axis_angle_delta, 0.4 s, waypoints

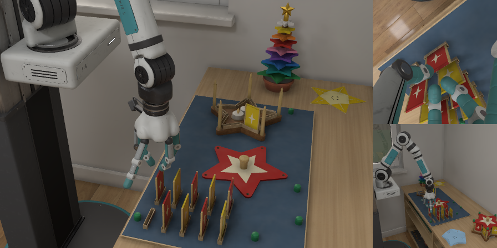R 407 -187 885, 0 0 -100, 100 -2 0, 16, tips 0 -16 146, 110 -35 132, 10 13 147, -10 13 146, -110 -35 132. Base. Camera 691 -1012 1561, -21 81 -54, 97 25 0

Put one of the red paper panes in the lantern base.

position: 0.1 0.3 -3.3; rotation: -0.04 0.10 0.99 0.8; gripper: 1.7; thumb: 0.0 0.0 0.0; index: 0.3 -0.1 -0.4; middle: 0.0 0.0 0.0; ring: 0.0 0.0 0.0; little: -0.4 -0.1 -0.4
base: 0.0 0.0 0.0
